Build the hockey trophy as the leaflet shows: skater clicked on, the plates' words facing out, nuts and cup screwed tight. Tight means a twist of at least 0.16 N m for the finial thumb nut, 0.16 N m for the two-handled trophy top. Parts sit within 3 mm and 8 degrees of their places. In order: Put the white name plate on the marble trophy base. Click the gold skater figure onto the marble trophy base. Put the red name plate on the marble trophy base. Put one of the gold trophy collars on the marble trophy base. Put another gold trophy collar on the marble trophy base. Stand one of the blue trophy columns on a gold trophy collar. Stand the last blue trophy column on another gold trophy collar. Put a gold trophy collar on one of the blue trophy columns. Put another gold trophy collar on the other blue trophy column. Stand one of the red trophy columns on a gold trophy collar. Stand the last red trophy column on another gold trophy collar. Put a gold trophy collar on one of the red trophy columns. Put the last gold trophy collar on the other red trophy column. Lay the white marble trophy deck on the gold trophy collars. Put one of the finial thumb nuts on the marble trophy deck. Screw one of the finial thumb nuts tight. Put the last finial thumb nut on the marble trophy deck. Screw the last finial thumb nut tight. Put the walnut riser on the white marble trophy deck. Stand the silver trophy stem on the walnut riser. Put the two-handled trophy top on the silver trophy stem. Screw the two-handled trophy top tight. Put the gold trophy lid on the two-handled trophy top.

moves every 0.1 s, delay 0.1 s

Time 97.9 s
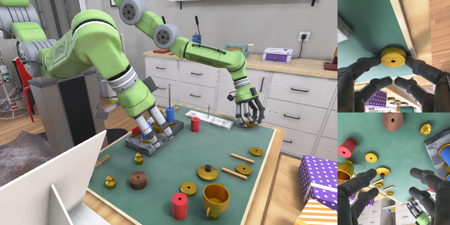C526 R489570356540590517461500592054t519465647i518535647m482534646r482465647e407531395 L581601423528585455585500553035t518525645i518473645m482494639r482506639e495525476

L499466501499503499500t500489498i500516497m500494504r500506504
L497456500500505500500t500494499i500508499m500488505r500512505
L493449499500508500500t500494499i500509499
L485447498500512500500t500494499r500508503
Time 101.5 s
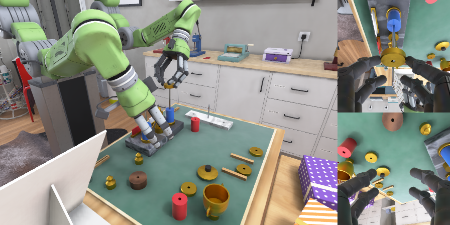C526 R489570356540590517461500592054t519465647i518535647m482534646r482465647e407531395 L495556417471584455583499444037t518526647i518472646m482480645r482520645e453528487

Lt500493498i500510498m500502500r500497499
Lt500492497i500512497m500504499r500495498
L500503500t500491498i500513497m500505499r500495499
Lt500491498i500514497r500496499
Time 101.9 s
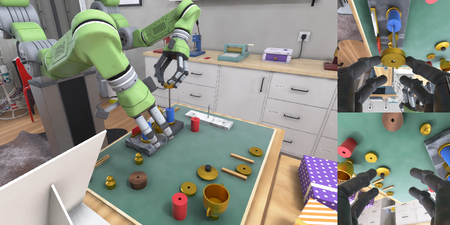C526 R489570356540590517461500592054t519465647i518535647m482534646r482465647e407531394 L495556417471584455583499444037t518525646i518472646m482482645r482518644e453528487

L500501501t500493498i500512498m500501500r500499500
Lt500496499i500507499m500495501r500505501
Lt500497499i500506499m500494502r500506502
hold
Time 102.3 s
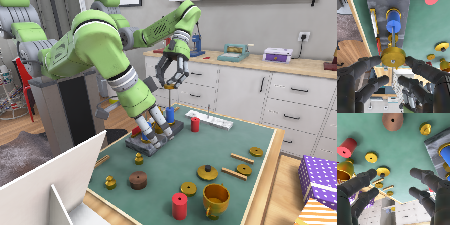C526 R489570356540590517461500592054t519465647i518535647m482534646r482465647e407531395 L496557417470584455583499444037t518525646i518472647m482484644r482516644e453528487

Lt500496499r500503501
Lt500495499
L499510500
L499525501
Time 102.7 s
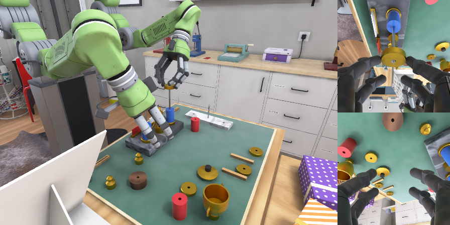C526 R489570356540590517461500592054t519465647i518535647m482534646r482465647e407531395 L496557417470584455583499444038t518526647i518472647m482480646r482521646e453528487

L499536501
L498542501
L498537501t500494498i500508498m500501499r500498499
L498526501i500509498m500502499r500497499
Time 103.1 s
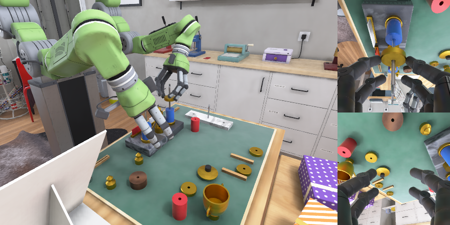C526 R489570356540590517461500592054t519465647i518535647m482534646r482465647e407531395 L495571417470584455583500444037t518526647i518472647m482479646r482521646e451534488

L499514501t500493498i500510498m500503499r500496499
Lt500491498i500512497m500504499r500495499
Lt500494499i499509498m500501500r500499500
Lt500496499i499506499m500497501r500503501
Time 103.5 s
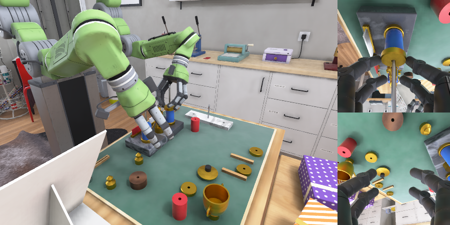C526 R489570356540590517461500592054t519465647i518535647m482534646r482465647e407531395 L495578417470584455583499444037t518526646i518473647m482482645r482517645e450536489

L499501501r500505501
hold
R499500501500501499500i500501500m500501501 Lt500496499i500504499m500499500r500501500
R499496501500505499500 Lt500499500i500501500m500501500r500499500
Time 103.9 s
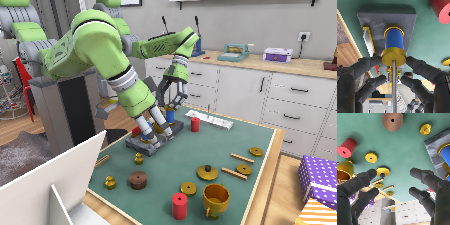C526 R489570356540590517461500592054t519465647i518535647m482534646r482465647e407531395 L495578417471584455583499444037t518526647i518473647m482480646r482520645e450536489

R500493500500509499500m500501500 Lt500501500i500499500
R506496496500514500500 Li500499500m500500499
R513504492500519503500 Lt500502500i500498500m500498500r500501500
R521515485500524505500 Lt500502500i500497500m500497500r500503500
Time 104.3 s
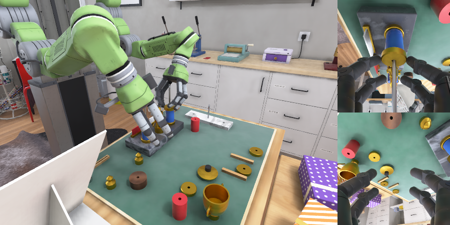C526 R490568355542590511474500597054t519465647i518535647m482535647r482465647e406531396 L495578417471584455583499444040t518528647i518471647m482480645r482520645e450536489

R527524480499526504500 L501500501t500505500i500494500m500492501r500508501
R530533480499526499500 L504494506t500508500i500493500m500488501r500513501
R528539483498524494500 L508489511t500505500i500496500m500489501
R523538488496521490500 L511487514m500492501r500508501
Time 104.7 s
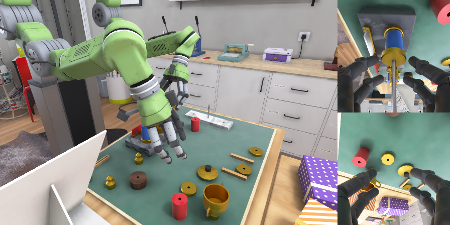C526 R502577347540592497511499599054t519465647i518535646m482536646r482465647e414531393 L496577418471584455583499444050t518533647i518467647m482473646r482526646e451536489

R518533492496517489500 L516489515
R511525495496511492500 L527498515498502502500r500502500
R506518497497506495500 L538508513m500499500
R503511499 L541513506504498498500
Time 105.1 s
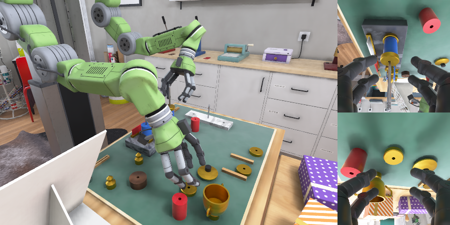C526 R511591342548586482535500594054t519465647i518535646m482536646r482465647e415535395 L504573425469583454582499443054t518535647i518465647m482466647r482534647e455533488

R501505500 L537515499509494494500
L524515496509494493500
L511513497507495495500
L503508499
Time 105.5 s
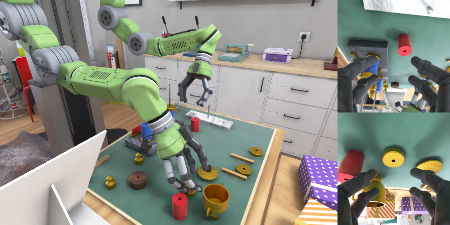C526 R512594342549585480537500593054t519465647i518535646m482536646r482465647e415536395 L520579426475588460585501448054t518535647i518465647m482465647r482535646e465533484

L500503500501499498500
hold
hold
hold
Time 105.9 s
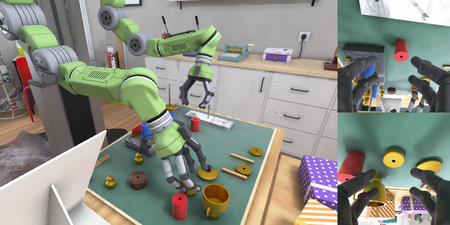C526 R511594342549585480537500593054t519465647i518535646m482536646r482465647e415536395 L521581426478590462586500450054t518535647i518465647m482465647r482535646e466533483

hold
R500505500
R500509501500501500500
R499511501
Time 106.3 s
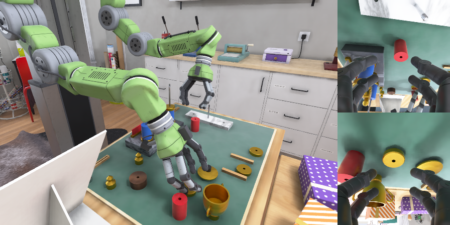C526 R512595342549585480537500593054t519465647i518535646m482536646r482465647e415536395 L521581426478590462586500450054t518535647i518465647m482465647r482535646e466534483

R499513501
R499512500
R499511500
R499506500
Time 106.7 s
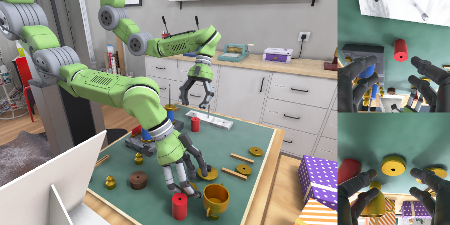C526 R512600342549585480538500593054t519465647i518535646m482536646r482465647e416536395 L521581426478590462586500450054t518535647i518465647m482465647r482535646e466534483

R499502501
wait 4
R499502501
hold
hold
Rt500506500i500495500m500495500r500506500
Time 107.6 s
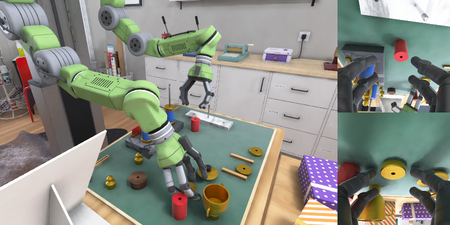C526 R512601342549585480538500593054t519465647i518535646m482536646r482465647e416536395 L521581426478590462586500450054t518535647i518465647m482465647r482535646e466534483

R498503501500499500500t500511500i500489500m500489500r500511500
Rt500505499i500492499m500493499r500508499
Rt500515495i500477494m500479494r500521494
Rt500524491i500466487m500468488r500532487
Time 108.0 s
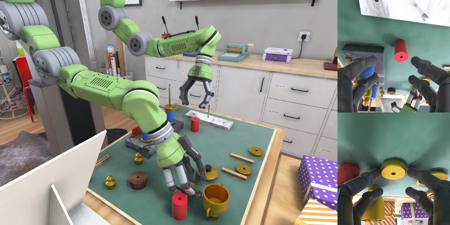C526 R512601342549585480537500593042t518472647i518529646m482527646r482474646e416536395 L521581426478590462586500450054t518535647i518465647m482465647r482535646e466534483

R499500500t500525491i500466487m500469488r500530487
R499492500i500469488m500482493r500517493
R500480500500499500500t500520494i500474492m500496500r500504500
R500464500500497500500t500512497i500483496m500505503r500495503
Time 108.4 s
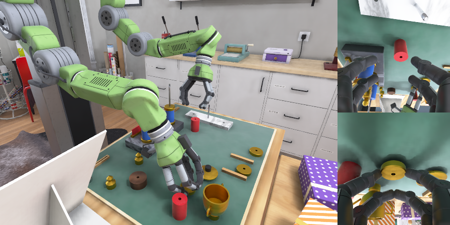C526 R512599342549585480537500593035t518475646i518525645m482506639r482495639e416536395 L521581426478590462586500450054t518535647i518465647m482465647r482535646e466534483

R499453501500496500500t500504499i500493499m500514505r500486505
R498445501500494500500t500503500i500494499m500515505r500485505
R497441503501492500500
R492441511501487500500t500506499i500492498m500503501r500497501
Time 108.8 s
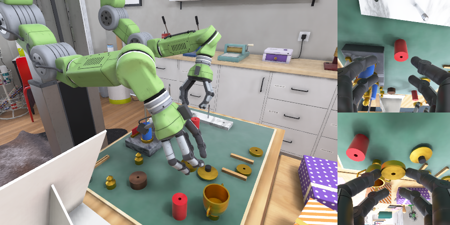C526 R511578343551585484530500595038t518473646i518526646m482519645r482482645e415533395 L521581426478590462586500450054t518535647i518465647m482465647r482535646e466534483

R486447520500481500500t500510497i500488497m500495498r500505498
R479462530500475500500t500511497i500486496m500493497r500508497
R475474538500472501500m500494498r500506498
R473483543501470501500t500509498m500498500r500502500
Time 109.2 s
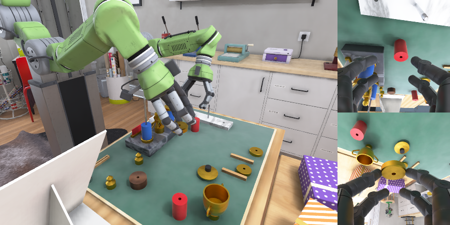C526 R504558353553585499500501600036t518474646i518526646m482516643r482485643e411530395 L521581426478590462586500450054t518535647i518465647m482465647r482535646e466534483

R472487545501470501500i500487497m500500501r500499501
R471489547501470500500t500508498i500489497m500502501r500498501
R472489550501470500500t500507498i500490498m500503501r500497501
R473489550501471501500t500506499i500492498m500504501r500496501
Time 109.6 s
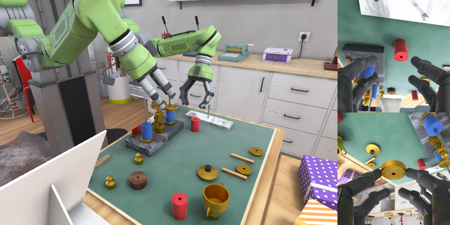C526 R491551373549585521458501591037t518474647i518526646m482515644r482485644e404529400 L521581426478590462586500450054t518535647i518465647m482465647r482535646e466534483

R474490548501473501500t500505499m500504501r500496501e490493510
R480493538501478501500e494495507
R486498526501483501500
R493505515502488501500t500506498
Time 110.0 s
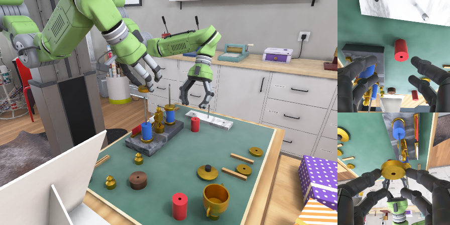C526 R481547391538585536429501571037t518473647i518526646m482519645r482482645e398527405 L521581426478590462586500450054t518535647i518465647m482465647r482535646e466533483

R498510505501493500500t500507498i500491498m500499500r500501500
R499508501
R499503500501499500500t500505499i500494499m500502501r500498501
R498501501t500504499
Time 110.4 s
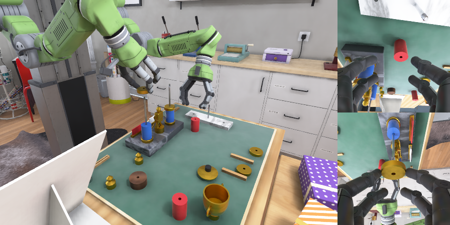C526 R480550393534585541423500564037t518474647i518526646m482519645r482482645e398527406 L521581426478590462586500450054t518535647i518465647m482465647r482535646e466533483

hold
Rm500501500
hold
R500502500
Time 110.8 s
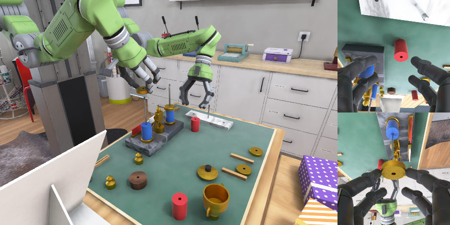C526 R479550394534585541423500564038t518473647i518527647m482521646r482480646e398527406 L521581426478590462586500450054t518535647i518465647m482465647r482535646e466533483

R500505500
R500509501
R499511501
R499512500499500500500
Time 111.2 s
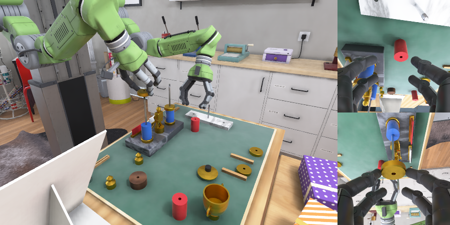C526 R480552394534585541423499564038t518473647i518527647m482521646r482480646e398528406 L521581426478590462586500450054t518535647i518465647m482465647r482535646e466533483

R499513500
R499511501
hold
hold
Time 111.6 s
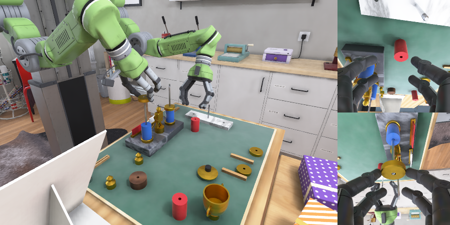C526 R480557394534585541423500564038t518473647i518527647m482521646r482480646e397530406 L521581426478590462586500450054t518535647i518465647m482465647r482535646e466533483

hold
hold
R499517500
R499534500
R499541500
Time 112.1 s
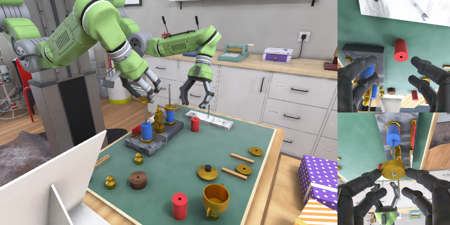C526 R480560394534585541423500564038t518473647i518527647m482521646r482480646e397532407 L521581426478590462586500450054t518535647i518465647m482465647r482535646e466533483

R499541500t500505499i499492498m500499499r500501499
R499532501t500506499i499491498m500498499r500502499
R498520501t500507498i499490497m500497499r500503499
R498509501t500508498i499488497m500496499r500504499
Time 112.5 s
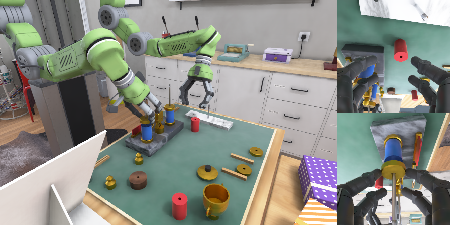C526 R480576394533585541423499564037t518473647i518527647m482520645r482481645e394537408 L521581426478590462586500450054t518535647i518465647m482465647r482535646e466533483

Rt500505498i499492498m500501500r500499500
Rt500504499i499494499m500503501r500497501
R499501500i499494499
Ri499494499
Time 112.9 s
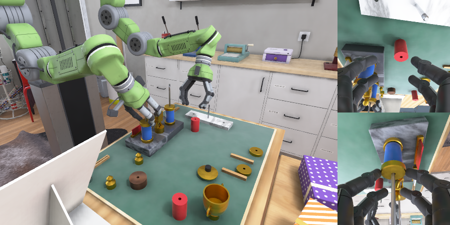C526 R480578394534585541423500564037t518473647i518526646m482519645r482481645e394538408 L521581426478590462586500450054t518535647i518465647m482465647r482535646e466533483

Rt500505499i499493499
Rt500503500i500497500 L499498500t500499500i500502500m500502500r500499500
Rt500499500i500499500m500499500r500501500 L499493498499500501500t500494499i500509499m500509499r500492499
Ri500501500m500501500r500499500 L498497491497500502500t500498500i500502500m500502500r500498500
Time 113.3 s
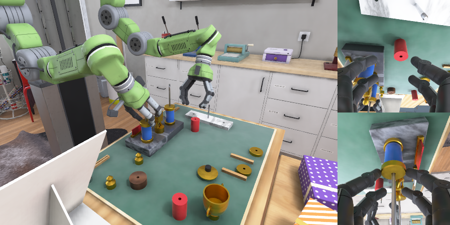C526 R480578393534585541423500564038t518473647i518527647m482521646r482480646e394538408 L521580426478590462587500450053t518535647i518466647m482466647r482534646e466533483

Rt500498500i500502500m500502500r500498500 L498508482495500503500t500495499i500507499m500506499r500494499
Rt500498500i500503500m500503500r500497500 L498516479494499503500t500500501i500499500m500498500r500501500
Rt500497500i500503500m500503500r500497500 L498517483495497502500i500499500
R499496500t500493500i500507500m500511501r500489501 L498513490497496501500t500501500
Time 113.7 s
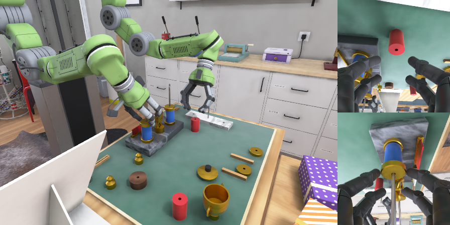C526 R480578393534585541423500564043t518470647i518529647m482523646r482478646e394538408 L521584418475586456587500451044t518531647i518471646m482471646r482530646e468533481

R498486500t500495500i500505500m500511501r500489501
R498479501r500490501
R498477500
R498472500m500502500
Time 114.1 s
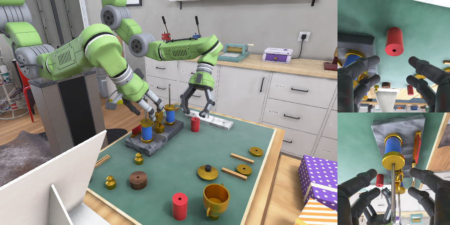C526 R479571393534585540423500564053t518465647i518534647m482533647r482467647e394536408 L520586416475585454588500453046t518531646i518469646m482469646r482531646e467534481

R498464499
R499460495500501501500
R501462489500503501500
R505474477499506501500
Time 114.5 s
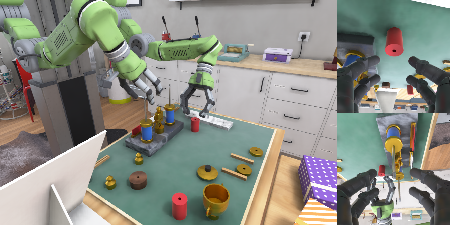C526 R479555391534585540424500565053t518465647i518534647m482534647r482466647e396531406 L521586416476585454588500453046t518531646i518469646m482469646r482531646e467535481

R510493464498511502500
R513508454498516503500
R514515447497519503500
R513522448497519503500
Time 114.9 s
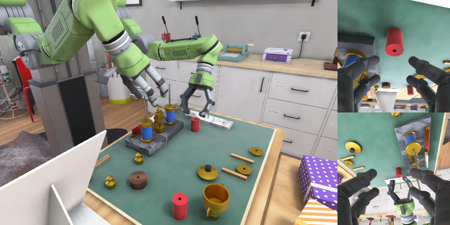C526 R485553375538587531438499578053t518465647i518534647m482535647r482466647e403527400 L521586416476585453588500453046t518531646i518469646m482469646r482531646e467535481

R510529454497518503500
R506538468497515502500
R502548484497510501500
R500548495498505500500
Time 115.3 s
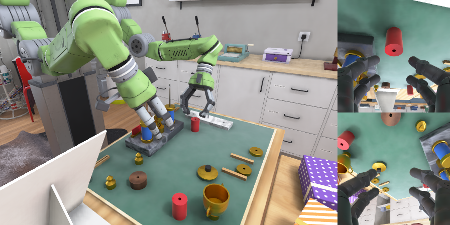C526 R490567357539590520457499590054t518465647i518534647m482535647r482466647e408530394 L521586416476585454588500453046t518531646i518469646m482469646r482531646e467535481

R499537500498503500500
R499524501
hold
R499503501
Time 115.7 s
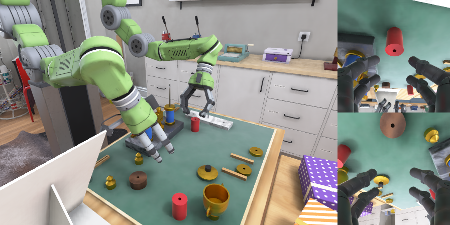C526 R490581356539590517461500592054t518465647i518534647m482535647r482466647e407535395 L520586416476585453588500453046t518531646i518469646m482469646r482531646e467535481

hold
hold
L499505500
L499510500499500501500
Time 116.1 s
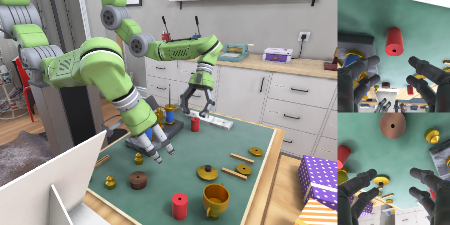C526 R490581356540590516461500592054t518465647i518534647m482535647r482466647e406535396 L521586416476585453588500453046t518531646i518469646m482469646r482531646e467535481

L500512500
L500512501
L499513501
L499511501
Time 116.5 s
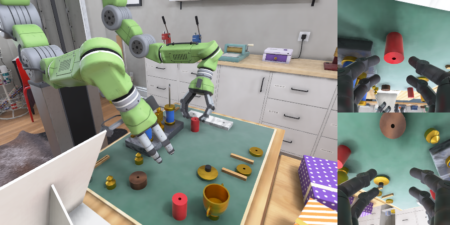C526 R490581356540590516461500592054t518465647i518534647m482535647r482466647e406535396 L521591416474584453588500453046t518531646i518469646m482469646r482531646e468535481

L499506501
hold
L499501500
hold
Lt500498500i500503500m500502500r500498500
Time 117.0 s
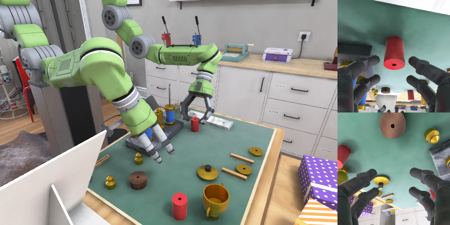C526 R490581356540590516461500592054t518465647i518534647m482535647r482466647e406535396 L520593416475584453588500453046t518531646i518469646m482469646r482531646e468536481

Lt500492500i500508500m500508500r500493500
L500501500501500499500t500489500i500511500m500511500r500489500
Lt500498500i500504500m500504500r500497500
Lt500490497i500515495m500515496r500485496
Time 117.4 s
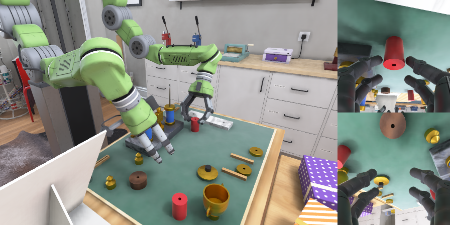C526 R490581356540590516461500592054t518465647i518534647m482535647r482466647e406535396 L521593416475585453588500453033t518525646i518475647m482475646r482525646e468536481

Lt500483493i500527489m500525490r500476490
L499499501t500477491i500533485m500531486r500469486
L499490501i500530486m500520490r500480491
L500480501t500478492i500530487m500512495r500488496
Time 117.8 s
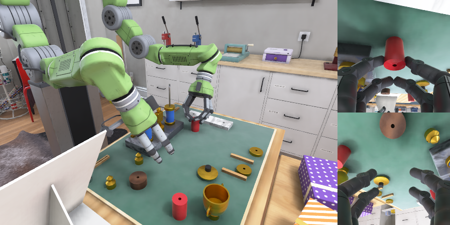C526 R490581356540590516461500592054t518465647i518534647m482535647r482466647e406535396 L521593416475585454588500453027t518523646i518479645m482495640r482506639e468536481

L499468500t500480493i500527489m500509497r500491497
L498456500t500482494i500525491m500507498r500493498
L496447499500501501500t500484495i500523492m500505498r500496498
L491443497500503501500t500487496i500520493m500502499r500498500
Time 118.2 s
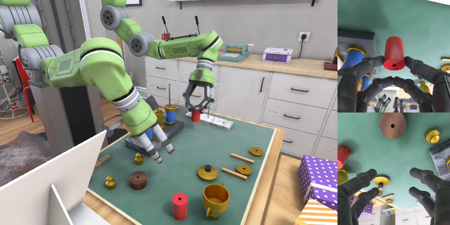C526 R490581356540590516461500592054t518465647i518534647m482535647r482466647e406535396 L521579416476585453589499454027t518522646i518479646m482494641r482506641e467533481

L479447491500507501500t500489496i500518494m500499500r500501500
L465455485500510501500t500490497i500515495m500498501r500503501
L455465480500512501500t500491497i500513496m500496501r500504501
L449473477500514501500t500492498r500504502
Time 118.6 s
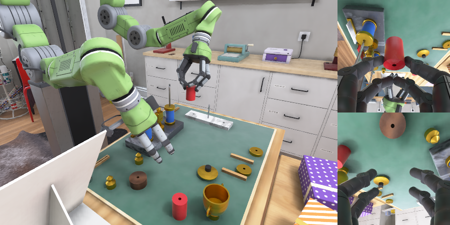C526 R490581356540590516461500592054t518465647i518534647m482535647r482466647e406535396 L512557412472585455584500446028t518522646i518478646m482493642r482507642e466525479

L447477475500515501500i500512496m500497501
L448477473500514501500
L452477471500513501500t500491497
L457479471500511501500
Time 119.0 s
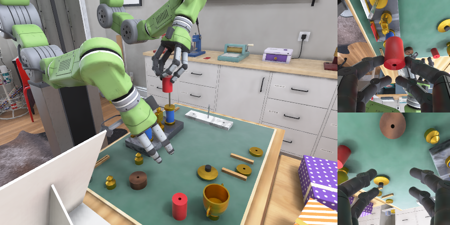C526 R490581356540590516461500592054t518465647i518534647m482535647r482466647e406535396 L491545401464585462572500431028t518523647i518478646m482489643r482511643e461519475

L467485476500509501500e499491482
L477493483500506501500e500496487
Re501499499 L488503492e500503493
Re501497499 L495511498499501500500e500507499
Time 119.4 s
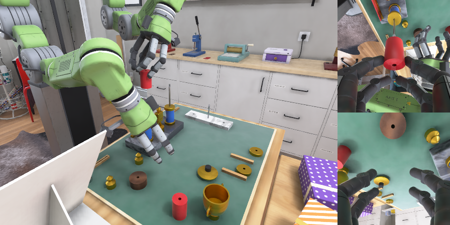C526 R490581356540590516461500592054t518465647i518534647m482535647r482466647e406536396 L476538390459585468562500422028t518523647i518478646m482489643r482511644e460515468

L499510501
L500504502
hold
hold
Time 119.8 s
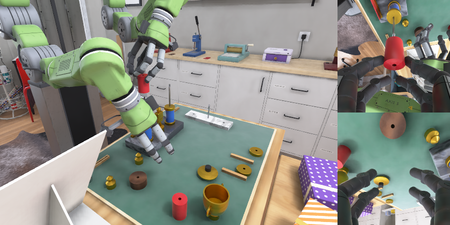C526 R490581356540590516461500592054t518465647i518534647m482535647r482466647e406535396 L475541389459585468562500421028t518523647i518478646m482489643r482511644e460518468

L498505501
L498509502500500499500
L498512502
L499513502
